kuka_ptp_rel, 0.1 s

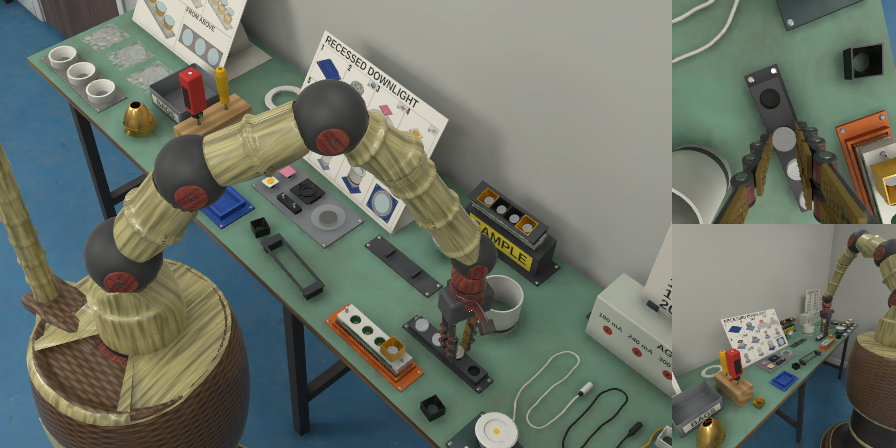R joints 49 37 19 93 0 31 -109, 424 -447 854, 0 0 -100, -86 50 0, 26. Torso joints 267. Base. Camera -492 -838 2287, 54 40 -74, 59 -81 -1

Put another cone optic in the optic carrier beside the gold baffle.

PTP_REL {A1 -0.11, A2 -2.16, A3 -0.19, A4 1.39, A5 0.00, A6 0.96, A7 0.11}
GRIP(23.0)
